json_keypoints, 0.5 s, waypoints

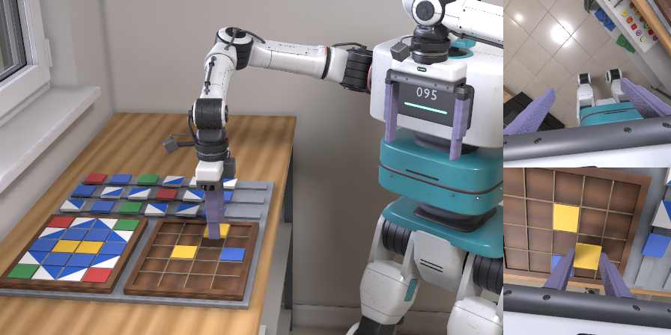R 513 -271 65, -1 0 -100, -81 -59 1, 47. L 295 79 283, 0 0 -100, 0 -100 0, 128. Base. Camera 1394 681 787, -66 -63 -41, -68 73 -2
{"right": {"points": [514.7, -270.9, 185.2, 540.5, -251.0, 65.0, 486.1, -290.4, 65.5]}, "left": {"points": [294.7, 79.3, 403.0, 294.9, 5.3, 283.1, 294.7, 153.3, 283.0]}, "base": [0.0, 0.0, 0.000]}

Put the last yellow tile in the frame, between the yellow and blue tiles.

{"right": {"points": [559.5, -249.7, 171.2, 584.7, -231.4, 51.2, 534.7, -268.3, 51.2]}, "left": {"points": [294.8, 79.4, 403.1, 294.9, 5.2, 283.2, 294.7, 153.2, 282.9]}, "base": [0.0, -0.1, 0.000]}
